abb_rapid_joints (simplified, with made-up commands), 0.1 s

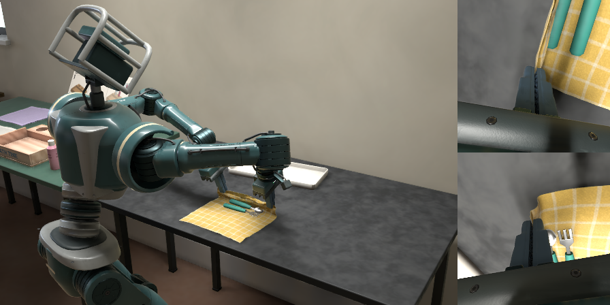R joints 103 54 -122 110 -99 51 -44, 477 -227 826, 25 15 -96, -94 -19 -28, 2. L joints 88 11 -104 101 -113 75 16, 437 -31 825, 30 -5 -95, -94 -20 -28, 2. Torso joints 336. Base. Camera -573 -1292 1620, 59 71 -38, 76 -65 -3
T_ROB_R: MoveAbsJ [102.5,53.5,-122.3,109.5,-99.1,51.3,-43.8], v10, fine, tool0;
T_ROB_R: g_MoveTo 1.6;
T_ROB_L: MoveAbsJ [87.9,11.2,-103.8,100.9,-112.8,74.5,16.4], v10, fine, tool0;
T_ROB_L: g_MoveTo 1.5;
Set_torso [336.1];
Set_base [0.0,0.0,0.0];

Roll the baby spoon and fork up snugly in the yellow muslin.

T_ROB_R: MoveAbsJ [101.3,62.5,-124.1,121.4,-119.0,46.1,-32.6], v500, fine, tool0;
T_ROB_R: g_MoveTo 0.0;
T_ROB_L: MoveAbsJ [88.8,7.2,-108.1,108.5,-123.9,80.0,29.7], v400, fine, tool0;
T_ROB_L: g_MoveTo 0.5;
Set_base [0.1,0.1,0.0];
